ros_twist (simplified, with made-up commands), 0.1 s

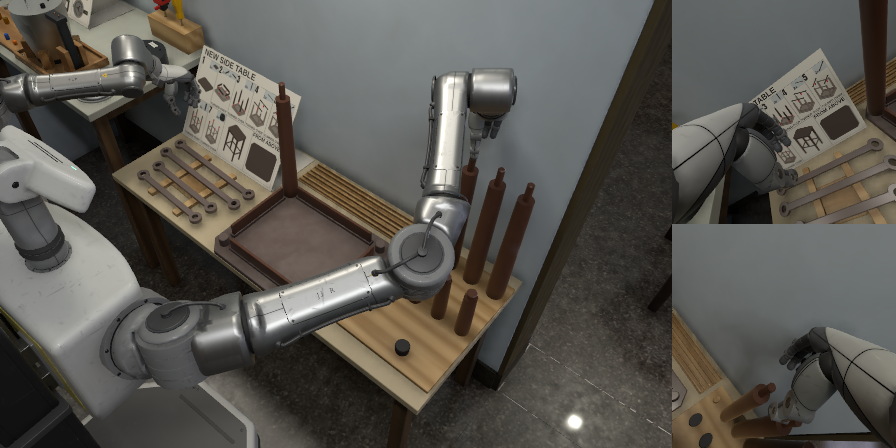R 827 -331 427, 0 0 -100, 96 29 0, 61, tips 12 12 134, 25 90 135, 7 90 135, -11 90 131. L 645 438 271, 0 0 -100, -100 0 0, 36, tips 14 -24 134, 25 -77 135, 6 -76 135, -11 -77 132. Base. Camera -103 -698 1218, 52 42 -74, 63 -78 0

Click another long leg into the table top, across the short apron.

right_twist: {linear: {x: 0.000, y: -0.001, z: -0.008}, angular: {x: 0.00, y: 0.00, z: 0.00}}
right_gripper: {position: 0.061}
right_thumb: {thumb_x: 0.000, thumb_y: 0.000, thumb_z: 0.000}
right_index: {index_x: 0.000, index_y: 0.000, index_z: 0.000}
right_middle: {middle_x: 0.000, middle_y: 0.000, middle_z: 0.000}
right_ring: {ring_x: 0.000, ring_y: 0.000, ring_z: 0.000}
left_twist: {linear: {x: 0.000, y: 0.000, z: 0.000}, angular: {x: 0.00, y: 0.00, z: 0.00}}
left_gripper: {position: 0.036}
left_thumb: {thumb_x: 0.000, thumb_y: 0.000, thumb_z: 0.000}
left_index: {index_x: 0.000, index_y: 0.000, index_z: 0.000}
left_middle: {middle_x: 0.000, middle_y: 0.000, middle_z: 0.000}
left_ring: {ring_x: 0.000, ring_y: 0.000, ring_z: 0.000}
cmd_vel: {linear: {x: 0.000, y: 0.000}, angular: {z: 0.00}}
